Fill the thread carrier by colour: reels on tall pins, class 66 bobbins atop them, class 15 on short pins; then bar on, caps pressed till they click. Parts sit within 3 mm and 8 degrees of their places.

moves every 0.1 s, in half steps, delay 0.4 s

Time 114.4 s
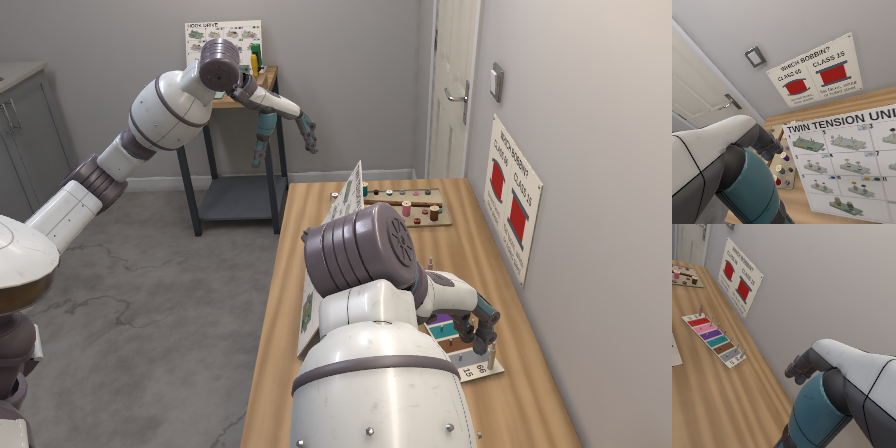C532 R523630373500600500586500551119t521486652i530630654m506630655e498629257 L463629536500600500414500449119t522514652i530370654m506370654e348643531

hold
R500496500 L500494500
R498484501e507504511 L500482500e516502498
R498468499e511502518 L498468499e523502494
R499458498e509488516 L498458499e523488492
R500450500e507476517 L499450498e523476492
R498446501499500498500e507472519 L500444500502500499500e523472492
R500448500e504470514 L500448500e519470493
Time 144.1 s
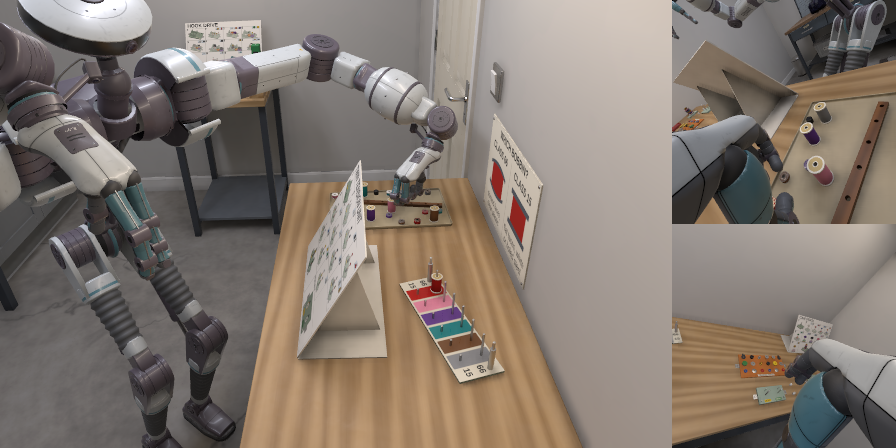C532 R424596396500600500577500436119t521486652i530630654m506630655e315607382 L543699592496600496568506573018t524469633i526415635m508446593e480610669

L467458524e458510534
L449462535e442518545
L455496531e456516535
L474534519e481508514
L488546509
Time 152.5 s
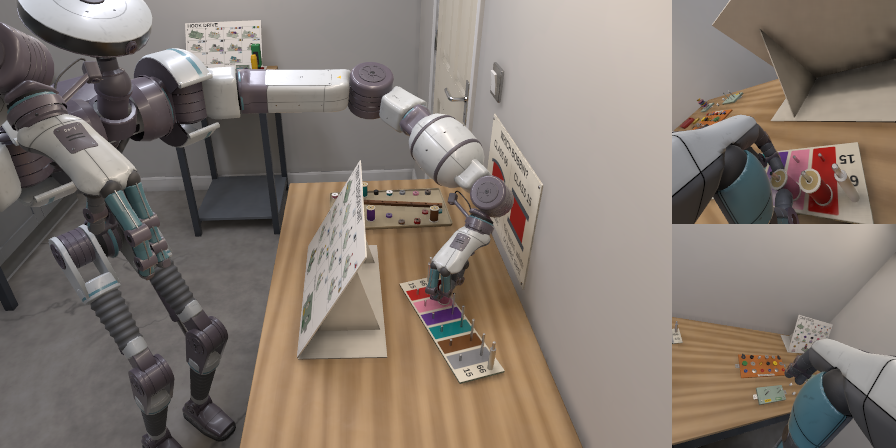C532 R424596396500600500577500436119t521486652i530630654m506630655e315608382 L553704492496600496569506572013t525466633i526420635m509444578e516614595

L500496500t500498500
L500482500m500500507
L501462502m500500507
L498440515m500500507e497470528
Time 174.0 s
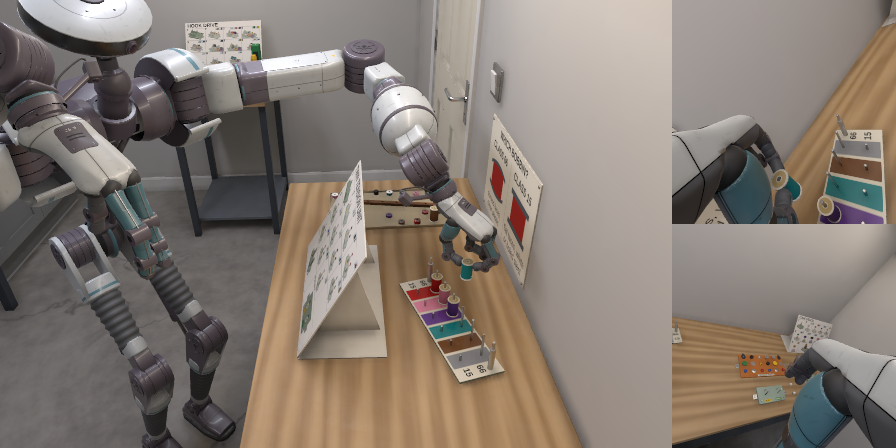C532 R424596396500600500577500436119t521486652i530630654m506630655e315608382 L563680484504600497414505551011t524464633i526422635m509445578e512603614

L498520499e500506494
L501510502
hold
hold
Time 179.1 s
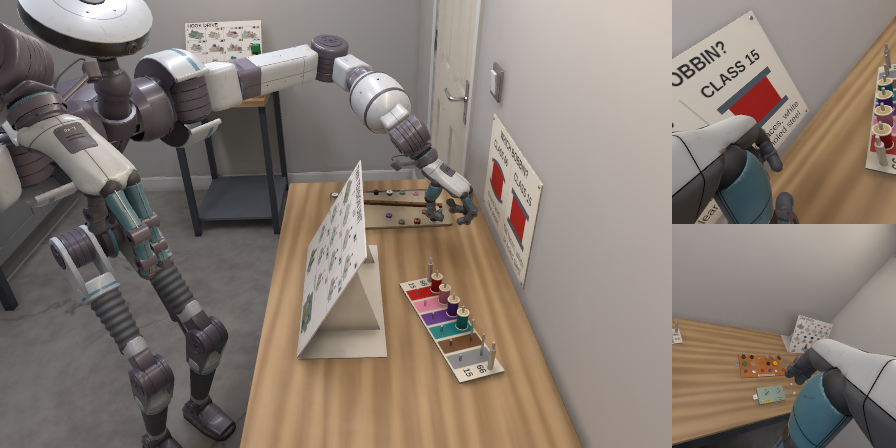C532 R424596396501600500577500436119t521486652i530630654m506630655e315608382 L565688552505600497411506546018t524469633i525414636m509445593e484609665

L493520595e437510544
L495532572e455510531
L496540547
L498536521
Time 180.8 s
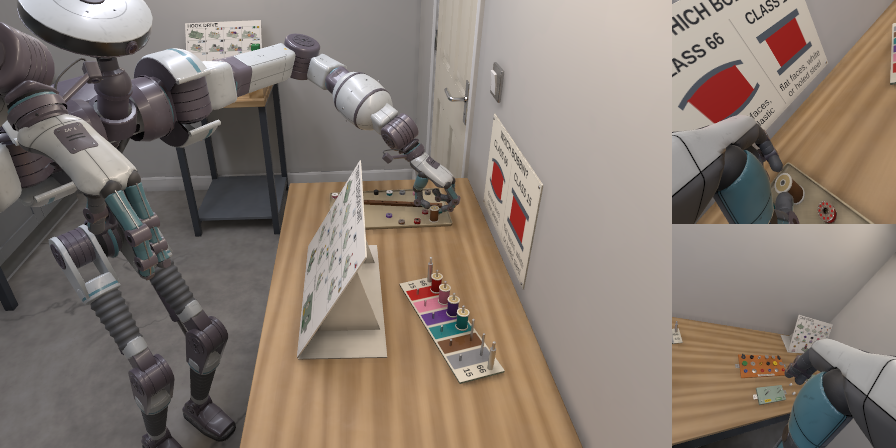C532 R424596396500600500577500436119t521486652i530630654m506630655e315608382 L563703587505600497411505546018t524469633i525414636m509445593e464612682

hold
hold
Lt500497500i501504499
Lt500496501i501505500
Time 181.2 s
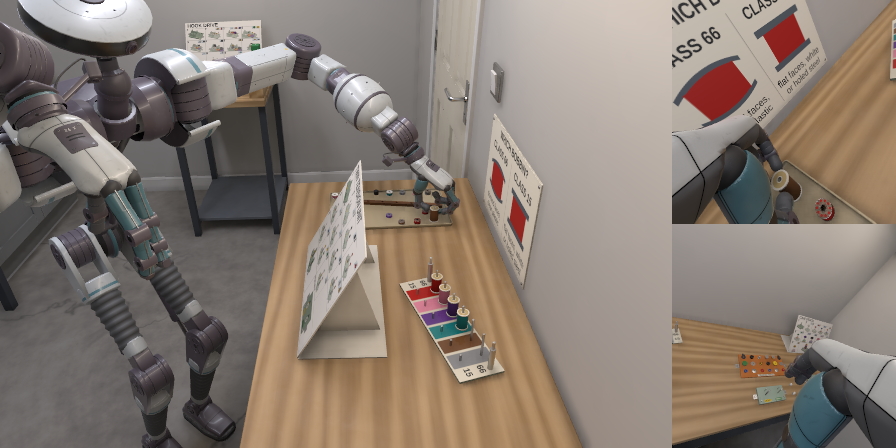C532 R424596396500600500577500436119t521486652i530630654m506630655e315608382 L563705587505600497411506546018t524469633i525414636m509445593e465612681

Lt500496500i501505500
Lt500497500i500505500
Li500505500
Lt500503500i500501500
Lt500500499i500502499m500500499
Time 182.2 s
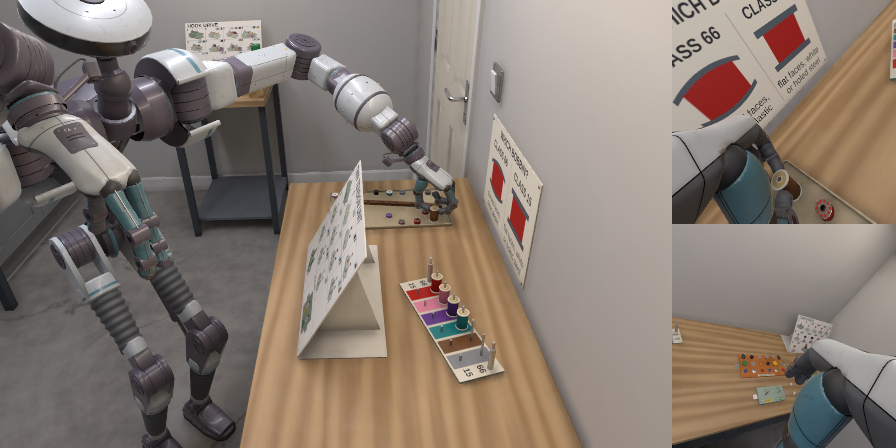C532 R424596396500600500577500436119t521486652i530630654m506630655e315608382 L563705587505600497411506546013t524466633i526421636m509445593e465612681

L499460428502498499500t500495499m500500496
L499472407i501505498m500500496
L501480398
L501484396m500500496
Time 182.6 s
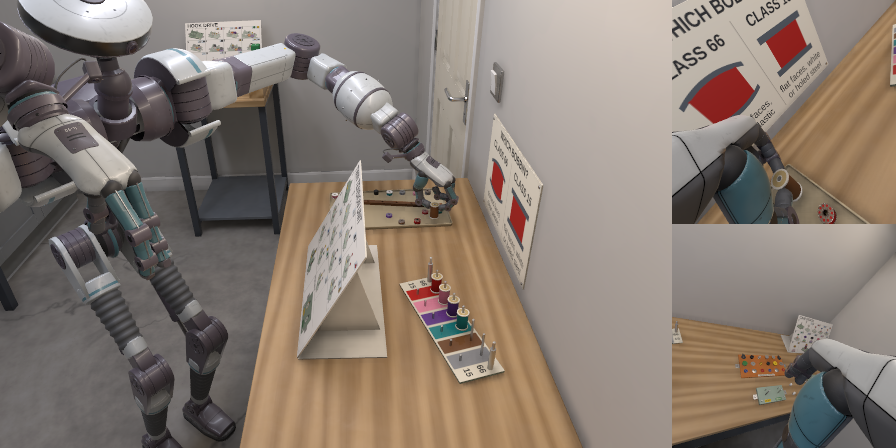C532 R424596396500600500577500436119t521486652i530630654m506630655e315608382 L563699584505600497411506546010t525465633i526422635m509446587e466611681

L501486398
L499488399
L499488397499498498500m500498498e563490433
L499486397e561484427
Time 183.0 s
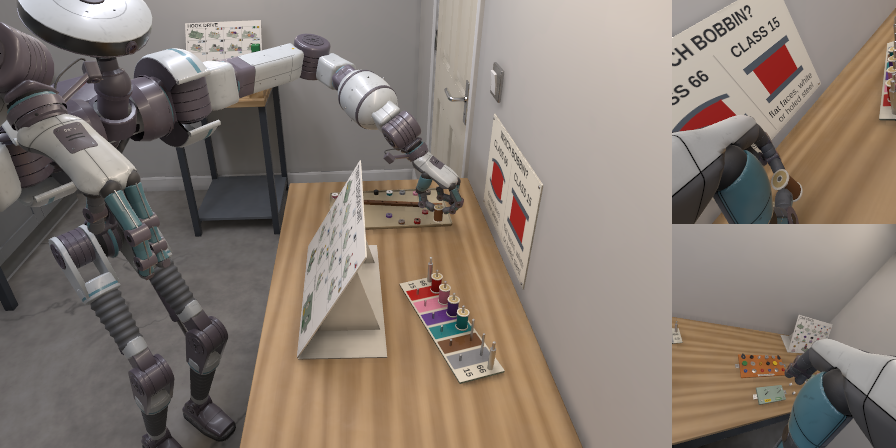C532 R424596396500600500577500436119t521486652i530630654m506630655e315608382 L563693564505600498411505545010t524464633i527422636m509446582e478610670

L501486396e558486424
L501488398e555490421
L501488398e552490417
L501486398e548488416
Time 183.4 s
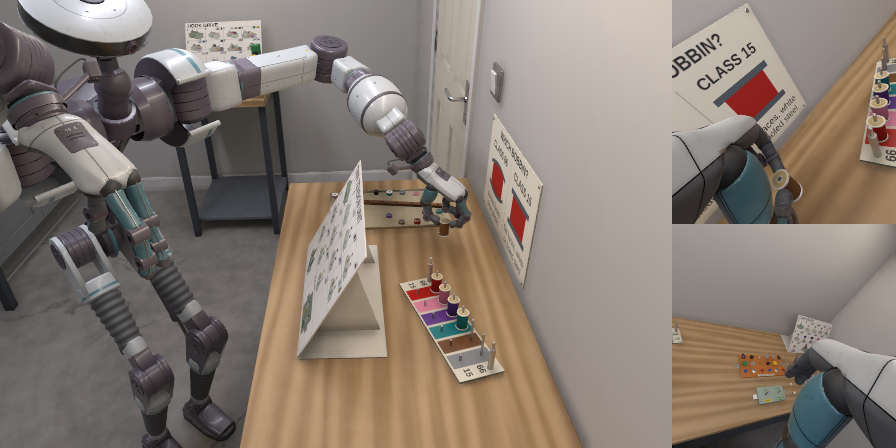C532 R424596396500600500577500436119t521486652i530630654m506630655e315608382 L562690541505600498410506544011t524464633i527422636m509445579e492608656

L501484398500498500500e545488413
L501484396e540488412
L501484396e537488407
L501484396
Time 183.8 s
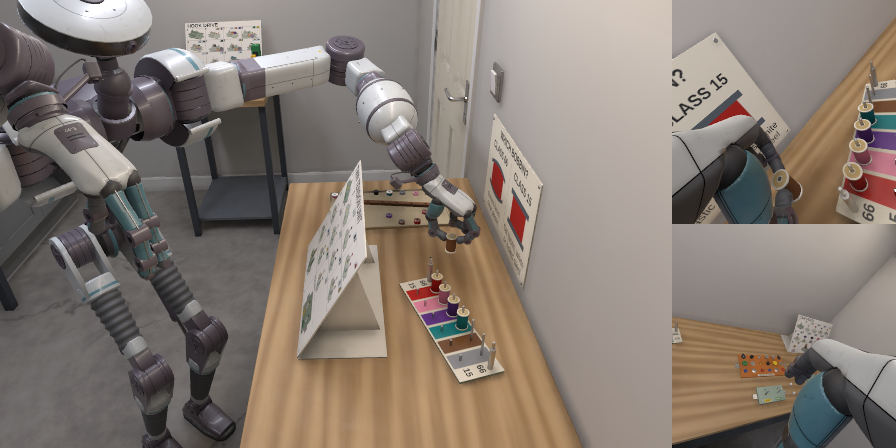C532 R424596396500600500577500436119t521486652i530630654m506630655e315608382 L562687519505600498410506544011t524464633i527422636m509444578e503606637

L501488398
L501488398
L502490400499498498500e519494404
L501496404e514492407
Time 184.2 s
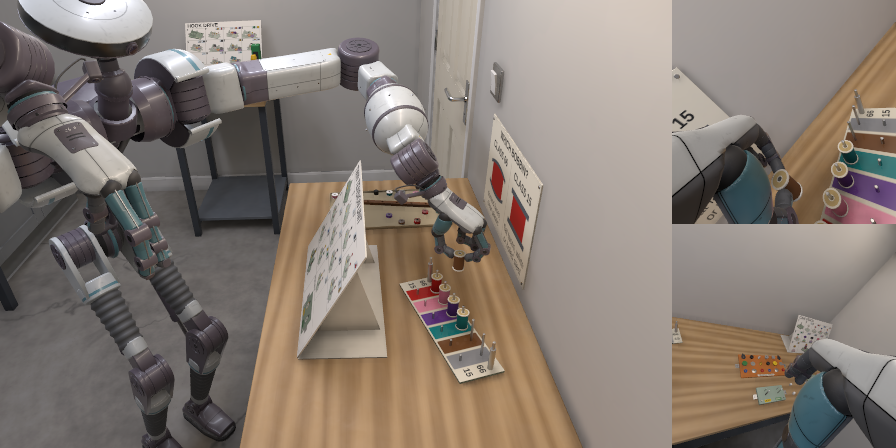C532 R424596396500600500577500436119t521486652i530630654m506630655e315608382 L562684496505600498410505543011t524464633i527422636m509444578e512603617

L502506417e509500419
L501520435
L500528463
L502524485
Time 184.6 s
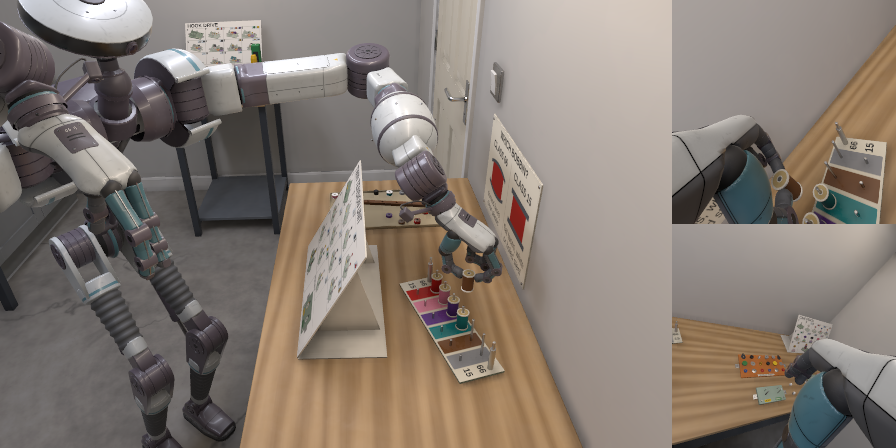C532 R424596396500600500577500436119t521486652i530630654m506630655e316608382 L563682474505600498410505542011t524464633i527422636m509444578e516602596

L501518498
hold
hold
hold
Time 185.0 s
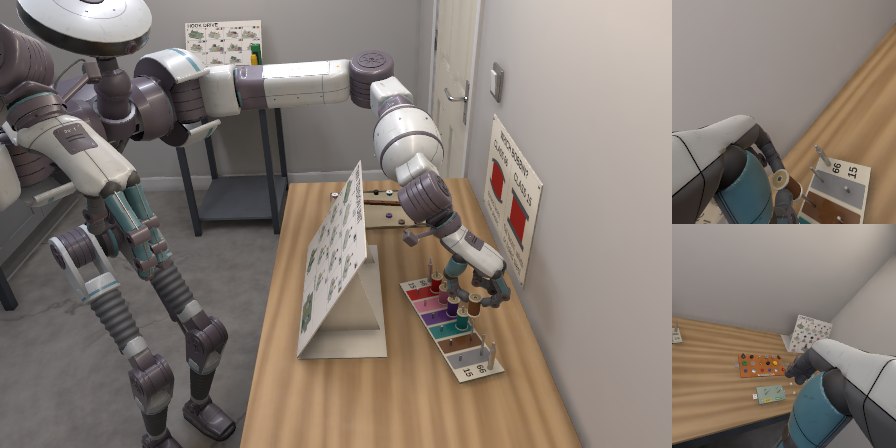C532 R424596395500600500577500436119t521486652i530630654m506630655e315608382 L563686462506600498410506542011t524464633i527422636m509444578e516605586

hold
L501502502
L501506502
L499510502
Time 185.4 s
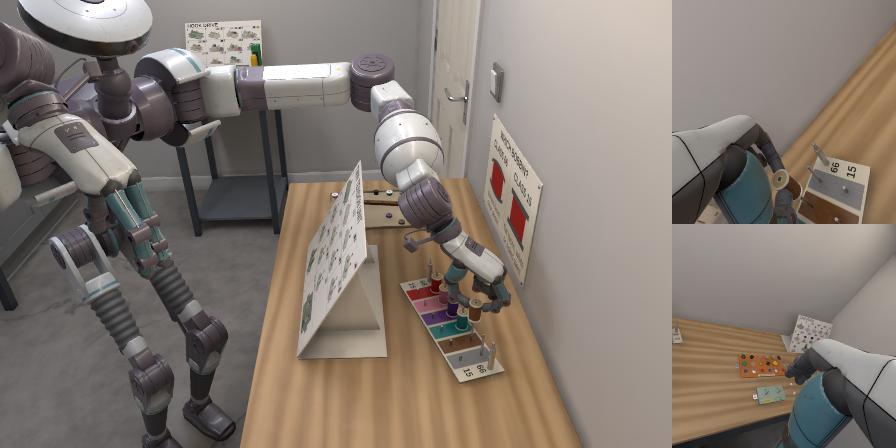C532 R424596396500600500577500436119t521486652i530630654m506630655e315608382 L563687462506600498410506542011t524464633i527422636m509444578e516606585

L498514501
L500528500
L500542500e500516494
L500558500e500520492
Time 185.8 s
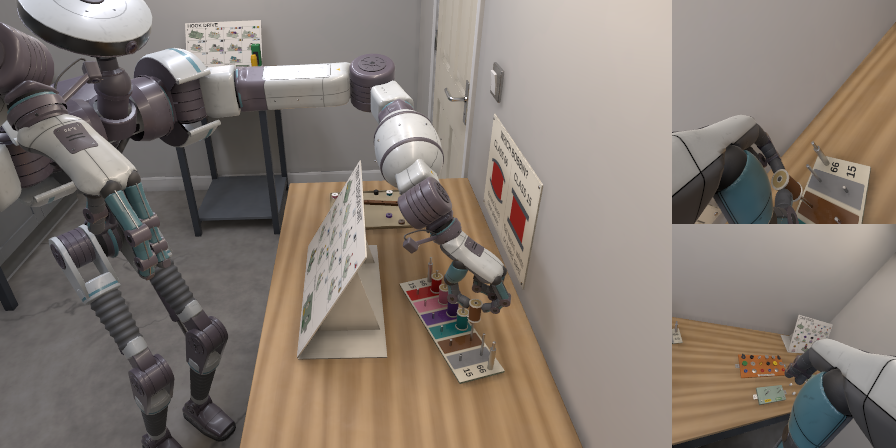C532 R424596396500600500577500436119t521486652i530630654m506630655e315608382 L563688462506600498410506542011t524464633i527422636m509444578e516606586

L502562499e499526490
L501546502e500522492
L501522502e499510498
L500506500
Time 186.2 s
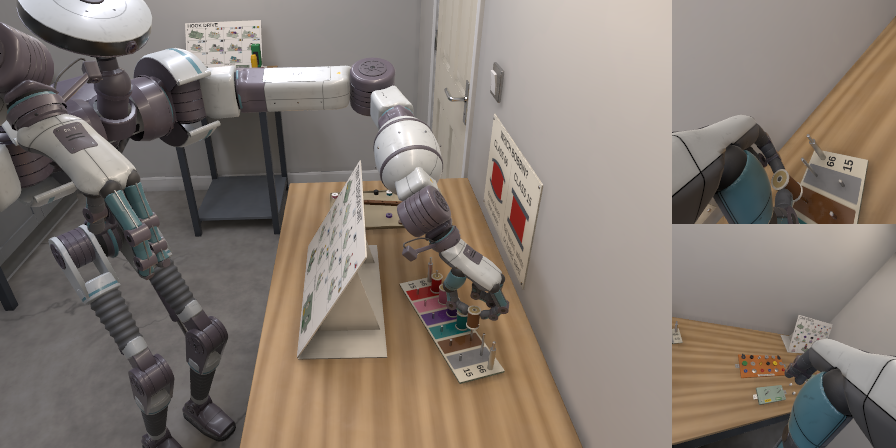C532 R424596396500600500577500436119t521486652i530630654m506630655e315608382 L563694462506600498410506542011t524464633i527422636m509444578e516609585

hold
hold
hold
hold
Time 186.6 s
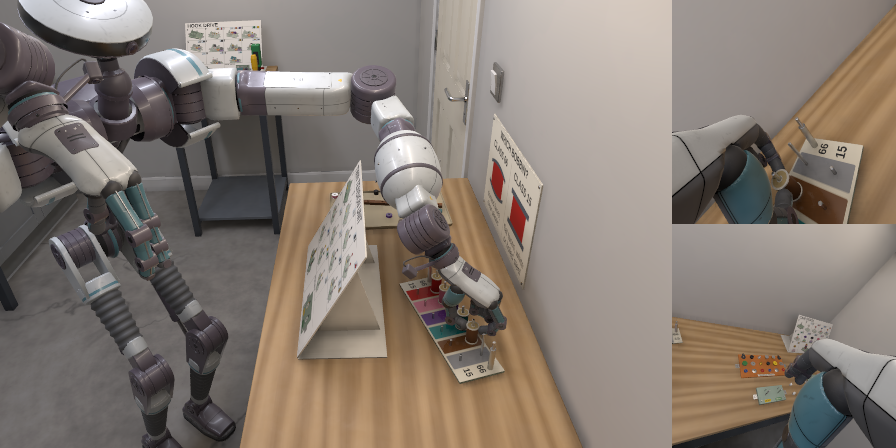C532 R424596396500600500577500436119t521486652i530630654m506630655e315608382 L563703462506600498410506542011t524464633i527422636m509444578e516613583

hold
Lt501498499i500502499
Lt499500500i500501500
Lt500501500i500499500
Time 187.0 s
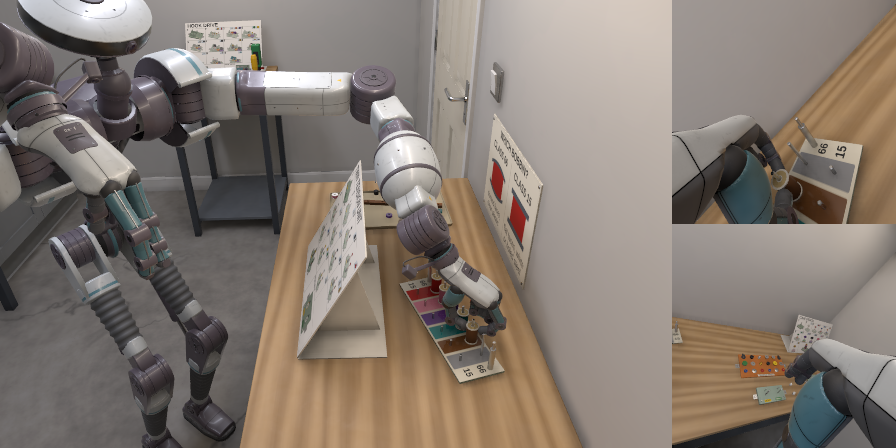C532 R424596396500600500577500436119t521486652i530630654m506630655e315608382 L563703462506600498410506542011t524464633i527422635m509444578e516613583

hold
Lt500502500i500499500
Lt500502500i500499500
Lt500506502i499495500m500500501
Lt500504500i499493499m500501506
Lt500502500i499495500m500500507
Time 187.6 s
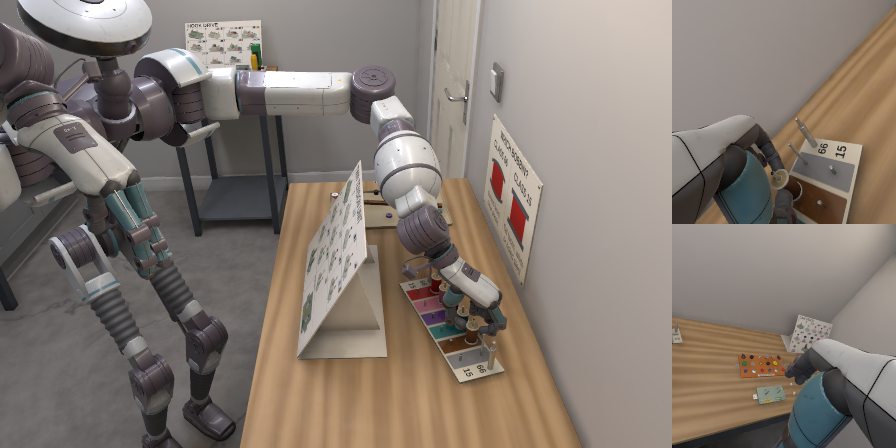C532 R424596396500600500577500436119t521486652i530630654m506630655e315608382 L563704462506600498410506542013t524466633i527421636m509444578e516613583

Lt500499499m500500507
L500490500m500500507
L500472500m500501506
L499452513t500499500m500501505
L497436534500504500500m500501503e499464548
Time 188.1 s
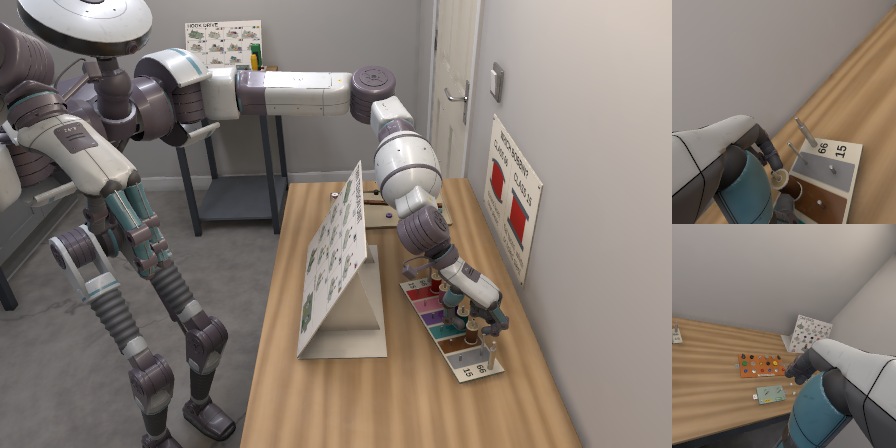C532 R424596396500600500577500436119t521486652i530630654m506630655e315608382 L563704462506600498410506542021t524470634i526414635m509444584e516613583

L493432558500506500500
L486438578501508502500m500500501
L484450592501510502500
L482456594501510502500e478482610
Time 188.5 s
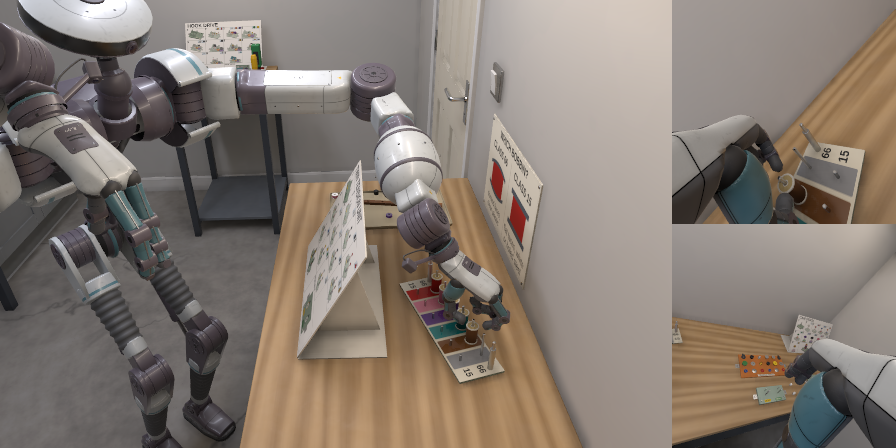C532 R424596395500600500577500436119t521486652i530630654m506630655e315608382 L563696464506600498410506543019t524469633i525414636m509445591e516608588

L480462595501512502500e472482609
L476466596501512502500e467486606
L475470598501512502500e462494604
L473476599501512502500e455502608
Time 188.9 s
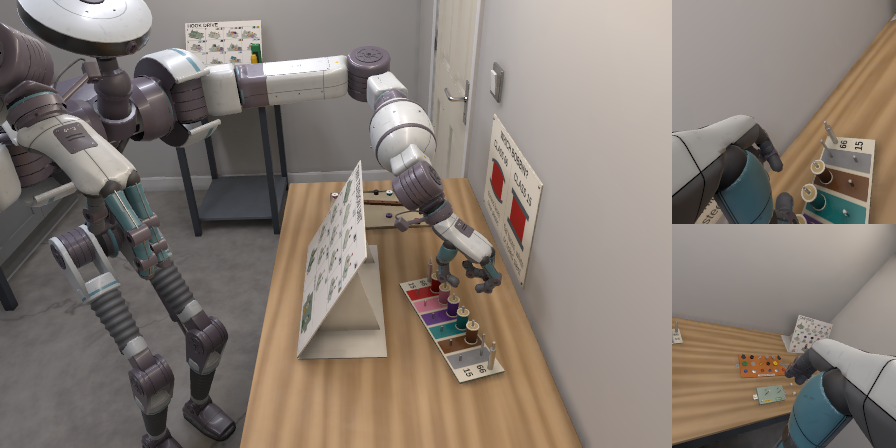C532 R424596396501600500577500436119t521486652i530630654m506630655e315608382 L560684481506600497413507548018t524469633i525414636m509446593e513603610

L473474597501512502500e450504605
L469478598501512502500e444508600
L465486599501512502500e438514600
L464486597501514502500
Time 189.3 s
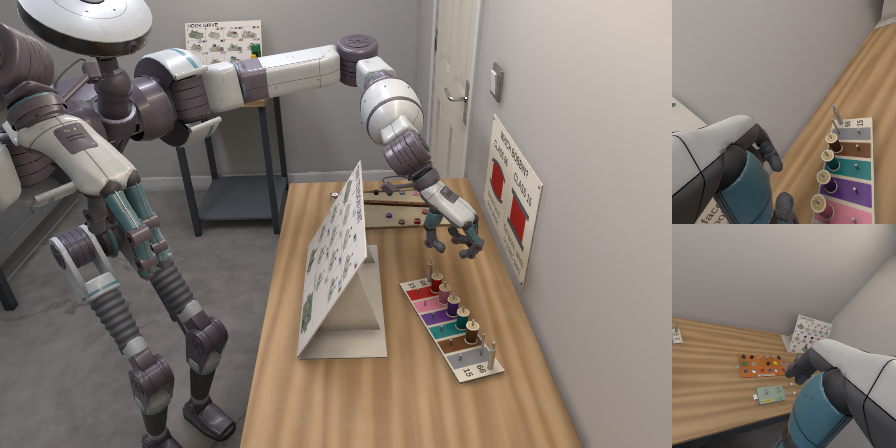C532 R424596396501600501577500436119t521486652i530630654m506630655e315608382 L555676502506600497417507556018t524469633i525414636m509445593e505602634

L462490595501514502500
L460494596501514502500
L457498595501514502500
L455500593501514504500
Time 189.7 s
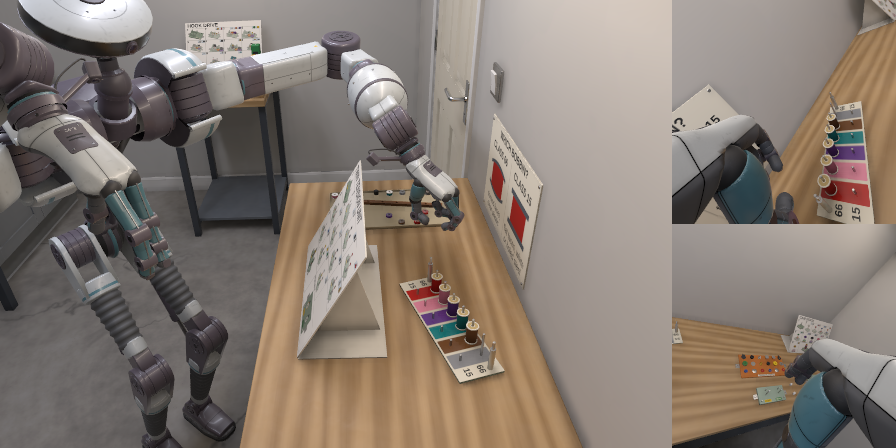C532 R424596396501600500577500436119t521486652i530630654m506630655e315608382 L548672523506600496423507563018t524469633i525414636m509445593e491605656

L453504592501514504500e408530573
L452508590501514502500e406530567
L449514587501514502500e403530562
L445518586501516502500e401526554
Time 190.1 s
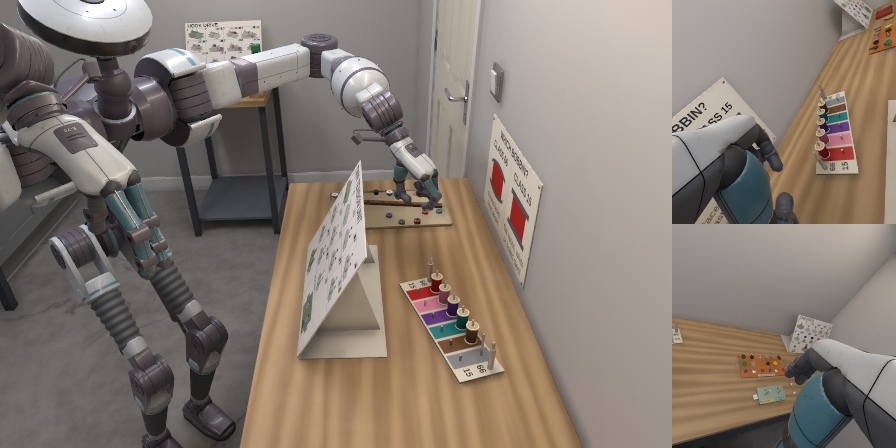C532 R424596396501600500577500436119t521486652i530630654m506630655e315608382 L539670544505600495430507571018t524469633i525414636m509445593e473610675

L444522584501516502500e399524548
L441528580501514502500e398522543
L440536577501514502500e397518539
L438542571501514502500e403508531
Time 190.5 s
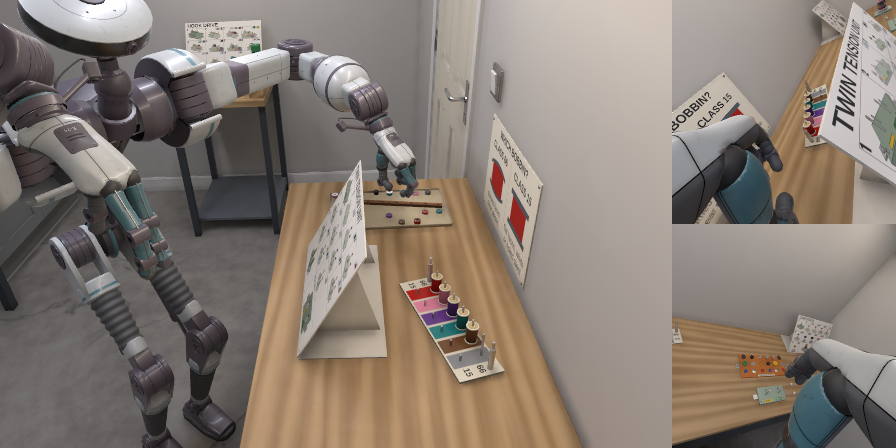C532 R424596396501600500577500436119t521486652i530630654m506630655e315608382 L528673563505600495438507578018t524469633i525414636m509445593e452617689

L439552564501514502500e411508522
L443558555501512502500e418508518
L451564542501508502500e439506511
L466562526501506502500e466500505
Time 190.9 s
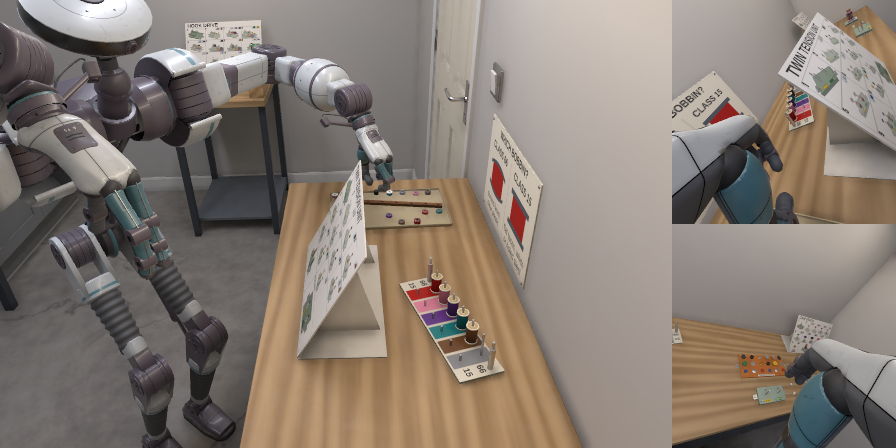C532 R424596396500600500577500436119t521486652i530630654m506630655e315608382 L515679581504600495447507585018t524469633i525414636m509445593e429621697

L481552514e486502502
L493538506
L499522502
L500508500
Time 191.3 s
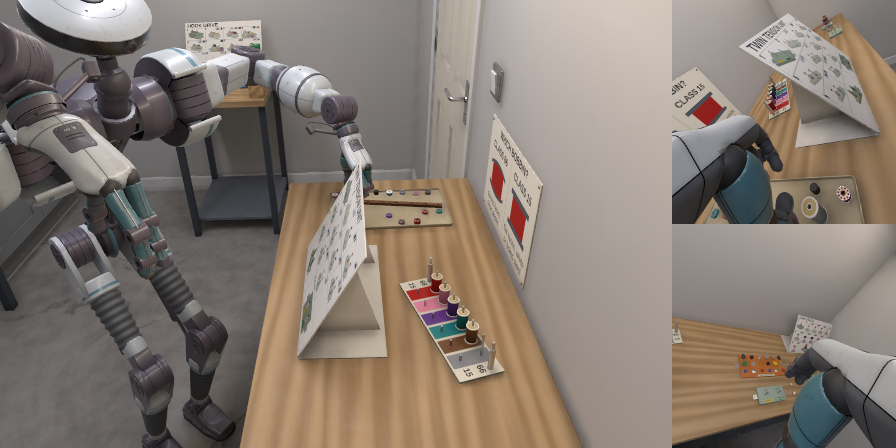C532 R424596396500600500577500436119t521486652i530630654m506630655e315608382 L504692591503600495454506589018t524469633i525414636m509445593e415622700

hold
hold
hold
L500508500
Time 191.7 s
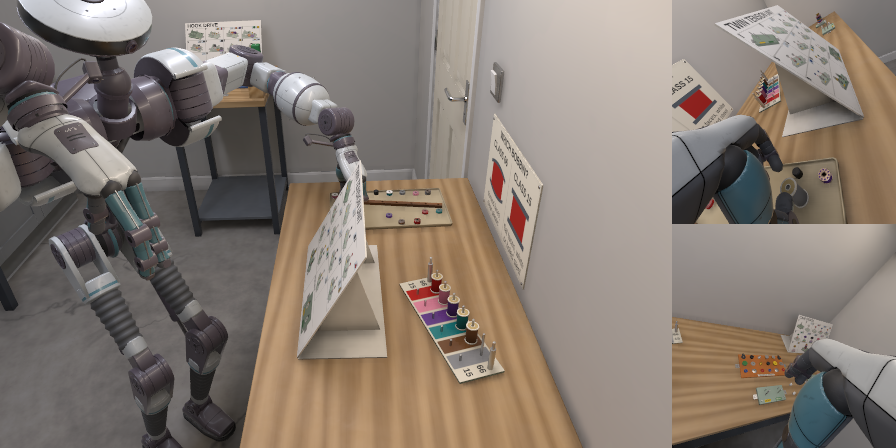C532 R424596396500600500577500436119t521486652i530630654m506630655e315607382 L502699593503600495455506589018t524469633i525414636m509445593e415622700

L500516500
L500520500
L500520500
L500518500e504504499
L500512500e498508501
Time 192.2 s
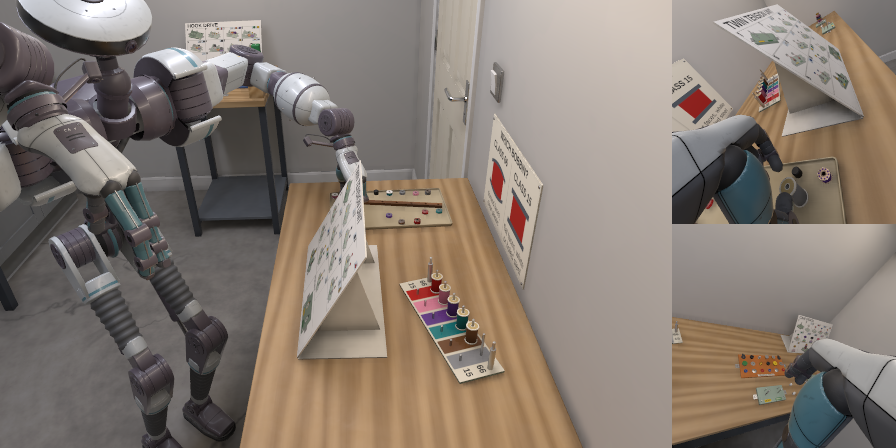C532 R424596396500600500577500436119t521486652i530630654m506630655e315607382 L502700593503600495455506589018t524469633i525414636m509445593e416622700

L500506500
L500504500
hold
hold
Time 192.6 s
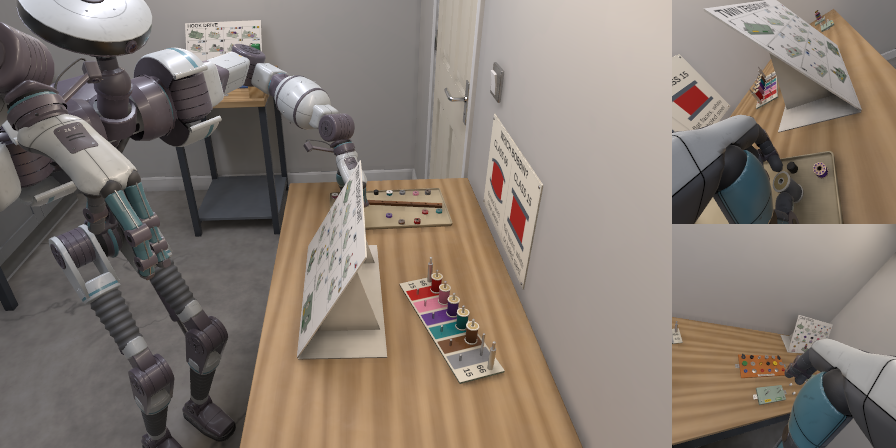C532 R424596396500600500577500436119t521486652i530630654m506630655e315608382 L502704593503600495455506589018t524469633i525414636m509445593e417623700

hold
Lt500497500i500504500
Lt500495500i500506500
Li501506500
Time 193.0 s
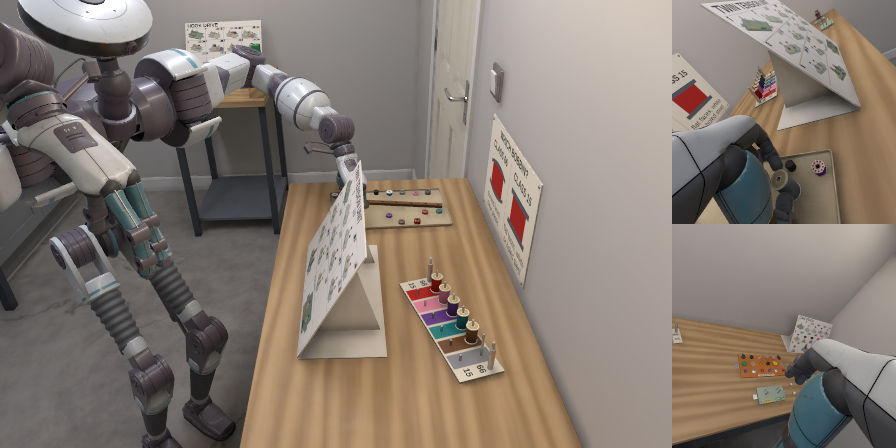C532 R424596396500600500577500436119t521486652i530630654m506630655e315608382 L502705593503600495455506589018t524469633i525414636m509445593e417623700

Li501506500
Lt500502500i500501500
Lt500501499i500502498m500500499
Lt501498498i501503497m500500496
Li501504498
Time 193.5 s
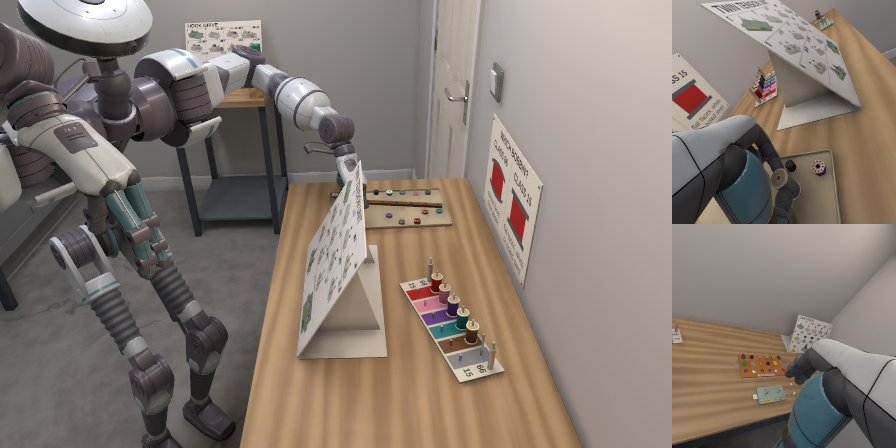C532 R424596396500600500577500436119t521486652i530630654m506630655e315608382 L502705593503600495455506589011t524465634i526420636m509445593e417623700

L500490500t501495499i501504499m500500496
L502474499m500500496
L509454494t500496499i500505499m500500496e502498499
L522432483500498500500m500500496e514500498
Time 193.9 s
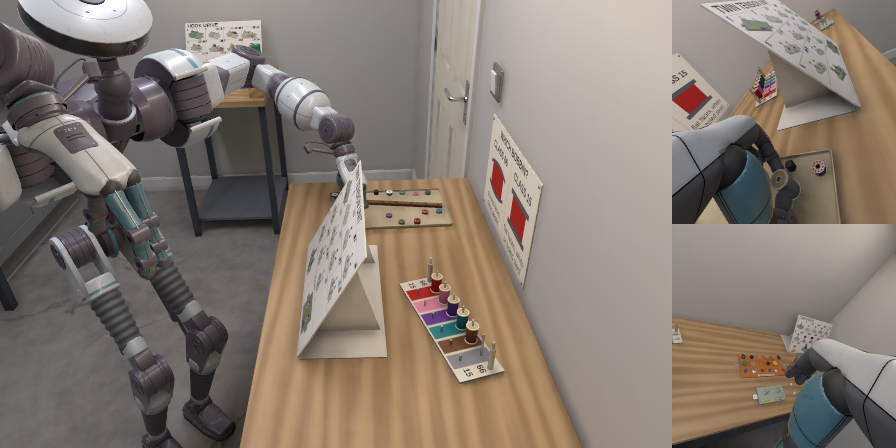C532 R424596396500600500577500436119t521486652i530630654m506630655e315608382 L502705593503600495455506589011t524465633i527422634m509445589e417623700

L537424469500494500500m500500496e538498494
L550428455500492500500e565494486
L559436444500490500500m500500496e583494479
L564444437500490500500e595486474
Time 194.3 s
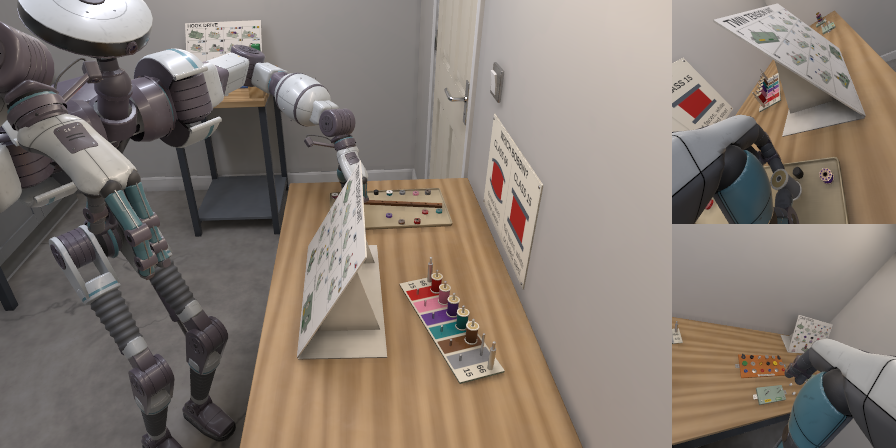C532 R424596396500600500577500436119t521486652i530630654m506630655e315608382 L504695591503600495454506589011t524465633i526422635m509445585e417622700

L562454431502488499500e599488469
L561458427499486498500m500499498e598484463
L558462424499486498500e598480457
L555466421499488498500e598478450
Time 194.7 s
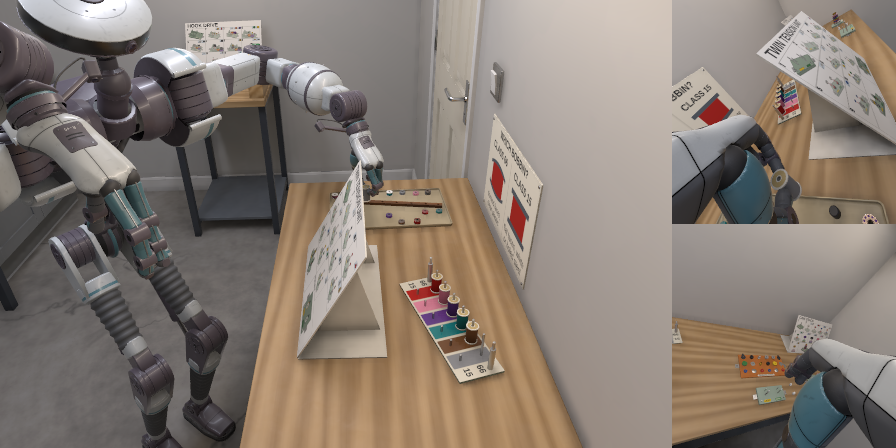C532 R424596396500600500577500436119t521486652i530630654m506630655e315608382 L516681579503600495448506585010t524464633i526422635m509445580e434620696

L555474419499488498500
L554478417499486498500
L551480413499486498500
L549484412499486498500
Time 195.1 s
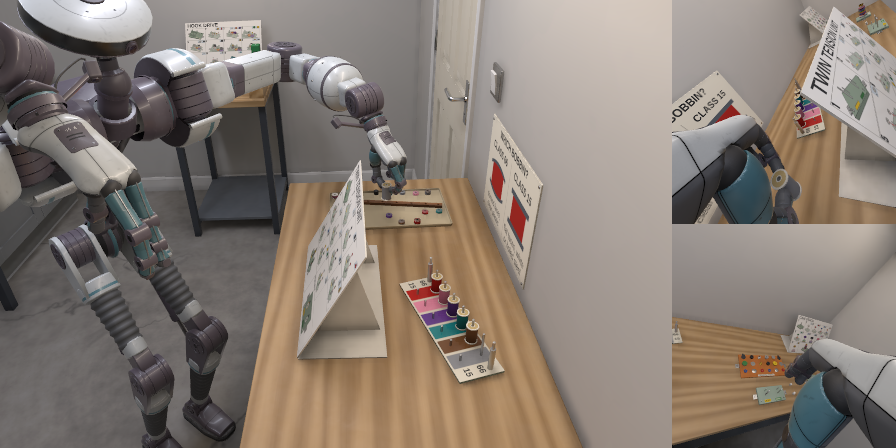C532 R424596396500600500577500436119t521486652i530630654m506630655e315608382 L529672563503600495440506580011t524464633i526422635m509444578e456616686

L546488411501486498500
L544490409501486498500e582470420
L541492408499488498500e575470419
L541496406499488498500e570470415
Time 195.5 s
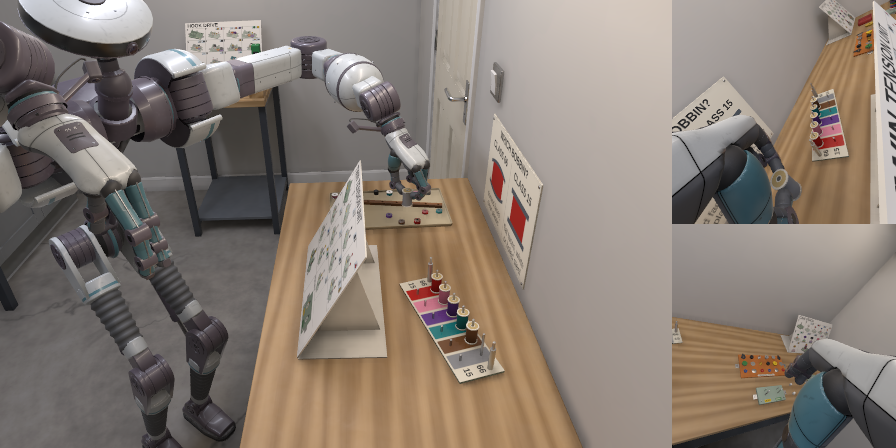C532 R424596396500600500577500436119t521486652i530630654m506630655e316608382 L540668544504600496432506573011t524464633i526422635m509444578e477610672

L539502406499486498500e566474407
L536502403499486498500e561476405
L532506404499488498500e556478402
L532508404499488498500
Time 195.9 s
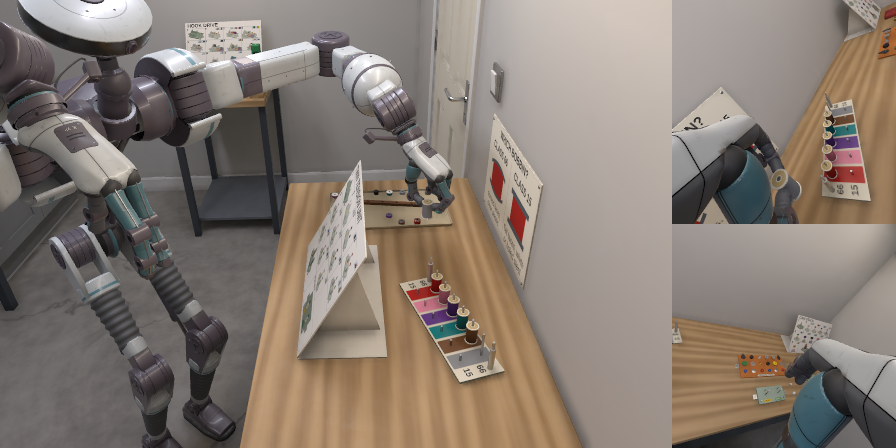C532 R424596396500600500577500436119t521486652i530630654m506630655e315608382 L549666523504600497425505566011t524464633i526422635m509444578e493603653

L529510403499486498500
L527516401501486498500
L523520402501488498500
L523522402499488498500e529500393
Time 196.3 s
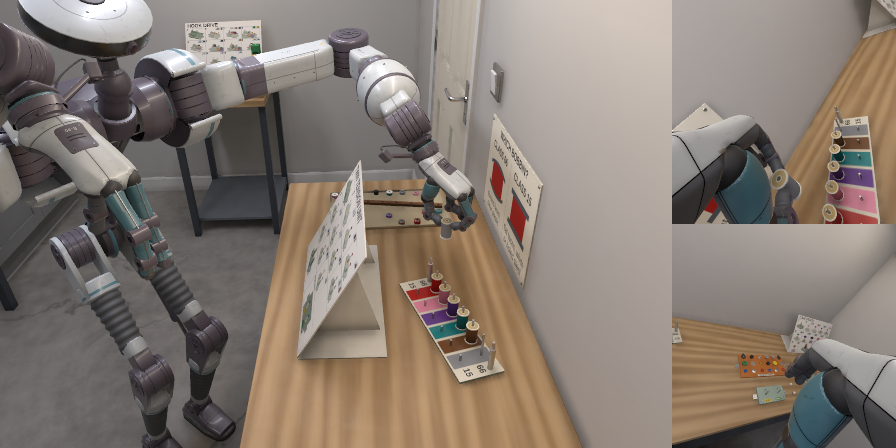C532 R424596396500600500577500436119t521486652i530630654m506630655e315608382 L557666502504600497419505558011t524464633i526422635m509444578e506598632

L521526401499488498500e522496392
L517528402499488498500
L514536407499490498500
L511544412499490498500
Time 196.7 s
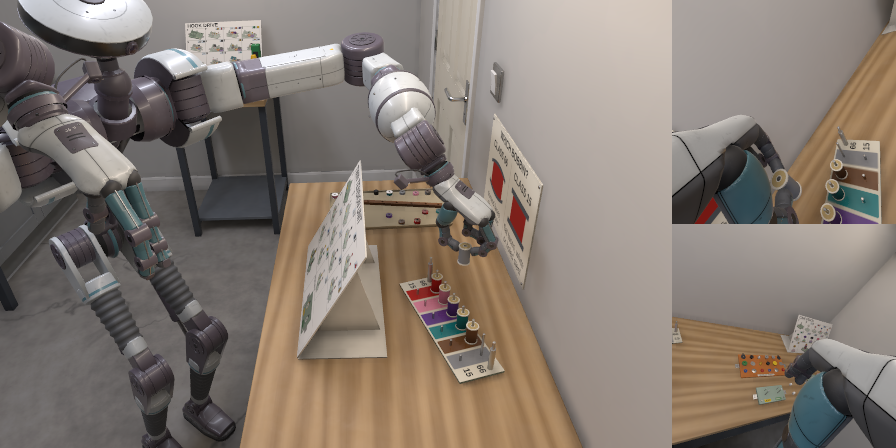C532 R424596396500600500577500436119t521486652i530630654m506630655e315608382 L562670480504600497413505550011t524464633i526422635m509444578e513598608

L509548425499492498500e503520412
L506550445499494498500
L504544468499496498500
L501534487
